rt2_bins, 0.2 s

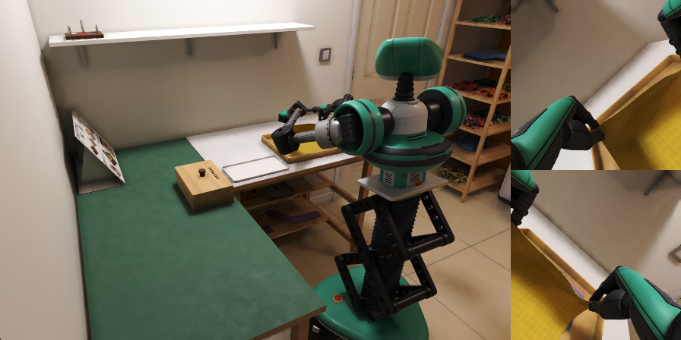R 689 -117 123, 31 1 -95, 94 14 31, 0, tips 13 40 125, 17 50 125, 6 45 63, -10 43 56, -22 41 51. L 691 102 124, 31 1 -95, -94 12 -31, 0, tips 16 -40 126, 17 -52 126, 6 -45 63, -10 -43 56, -22 -42 51. Base. Camera -858 1018 815, 80 -38 -47, -43 -90 0

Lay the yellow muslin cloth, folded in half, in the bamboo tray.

0 120 129 128 127 125 128 254 128 128 128 128 128 128 128 128 128 128 128 128 128 128 128 120 129 127 129 126 128 255 128 128 128 128 128 128 128 128 128 128 128 128 128 128 128 128 128 128
